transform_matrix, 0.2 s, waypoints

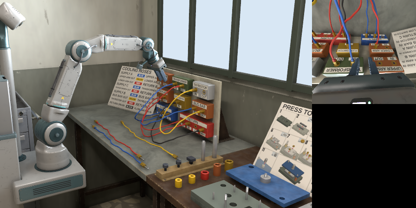R 682 52 284, 52 7 -85, -13 99 0, 26. Base. Camera -266 -1459 611, 50 83 -25, 86 -51 0
matrix: -0.842 -0.134 0.523 0.682 -0.113 0.991 0.071 0.052 -0.527 0.001 -0.850 0.284; gripper: 0.026
base: 0.000 0.000 0.000

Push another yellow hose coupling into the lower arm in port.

matrix: -0.812 -0.298 0.503 0.691 -0.255 0.955 0.153 0.100 -0.526 -0.004 -0.851 0.253; gripper: 0.025
